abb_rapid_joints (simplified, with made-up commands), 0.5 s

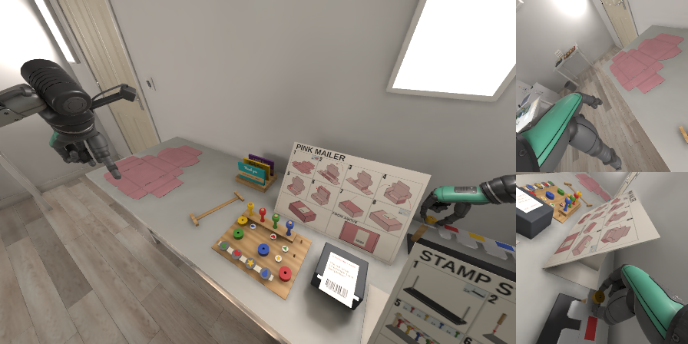R joints 76 56 -75 42 120 -72 -79, 561 -470 128, 0 0 -100, 58 82 0, 13, tips 15 28 124, 15 68 126, 6 44 74, -10 40 66, -21 39 60. L joints 111 85 -91 116 60 -106 88, 427 452 327, 1 0 -100, -42 -91 -1, 96, tips 15 12 123, 24 -106 124, 6 -107 125, -10 -40 66, -21 -39 59. Torso joints 299. Base. Head 9 31. Camera 120 13 571, 80 13 -58, 15 -99 -1
T_ROB_R: MoveAbsJ [75.7,56.3,-74.5,41.5,119.8,-72.4,-78.7], v10, fine, tool0;
T_ROB_R: g_MoveTo 13.2;
T_ROB_R: Set_thumb [15.4,27.6,124.3];
T_ROB_R: Set_index [15.5,67.8,125.9];
T_ROB_R: Set_middle [6.2,43.8,74.3];
T_ROB_R: Set_ring [-9.5,39.9,65.9];
T_ROB_R: Set_little [-21.1,38.5,59.6];
T_ROB_L: MoveAbsJ [111.5,84.6,-90.7,116.1,60.3,-105.7,87.9], v10, fine, tool0;
T_ROB_L: g_MoveTo 96.0;
T_ROB_L: Set_thumb [15.3,12.4,122.9];
T_ROB_L: Set_index [23.7,-106.2,124.1];
T_ROB_L: Set_middle [6.3,-106.7,125.1];
T_ROB_L: Set_ring [-10.0,-39.9,66.0];
T_ROB_L: Set_little [-21.2,-38.9,59.3];
Set_torso [299.2];
Set_base [0.0,0.0,0.0];
Set_head [8.6,31.5];

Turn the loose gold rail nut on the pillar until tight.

T_ROB_R: MoveAbsJ [75.6,56.2,-74.6,41.4,119.8,-72.4,-78.8], v10, fine, tool0;
T_ROB_R: g_MoveTo 7.6;
T_ROB_R: Set_thumb [14.5,33.8,124.4];
T_ROB_R: Set_index [15.5,66.7,124.7];
T_ROB_R: Set_middle [6.2,44.0,74.4];
T_ROB_R: Set_ring [-9.6,40.3,66.1];
T_ROB_R: Set_little [-21.2,39.0,59.0];
T_ROB_L: MoveAbsJ [111.5,84.5,-90.7,116.1,60.3,-105.7,87.9], v10, fine, tool0;
T_ROB_L: Set_thumb [16.2,12.3,122.8];
T_ROB_L: Set_index [23.8,-106.2,124.2];
T_ROB_L: Set_middle [5.5,-106.3,125.0];
T_ROB_L: Set_ring [-10.0,-39.9,66.1];
T_ROB_L: Set_little [-21.0,-38.9,59.3];
Set_head [8.5,31.5];
